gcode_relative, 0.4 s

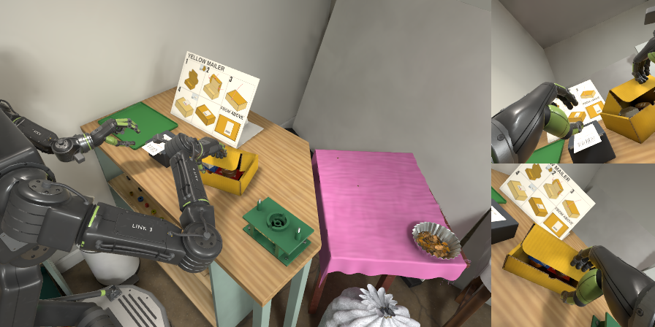R 535 -113 149, 21 5 -98, 94 26 21, 56, tips 15 11 125, 21 81 125, 4 83 125, -12 83 122, -28 86 109. L 425 163 171, 77 -32 -55, -59 -2 -81, 32, tips 15 -23 125, 23 -71 125, 6 -70 125, -10 -40 67, -21 -39 60. Base. Camera 20 -778 883, 54 52 -67, 69 -72 0

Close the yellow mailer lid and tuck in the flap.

T1 G91 G1 X0.8 Y0.3 Z2.6 A0.0 B0.0 C0.0 S63.8
T1 M100 (thumb) 0.0 -6.0 0.0
T1 M100 (index) -0.1 6.8 0.0
T1 M100 (middle) 0.0 5.2 -0.6
T1 M100 (ring) 0.0 5.3 -0.1
T1 M100 (little) 0.0 4.0 -0.5
T2 G91 G1 X1.4 Y-4.6 Z-1.2 A-0.1 B1.3 C0.5 S31.1
T2 M100 (thumb) -0.1 -2.0 -0.5
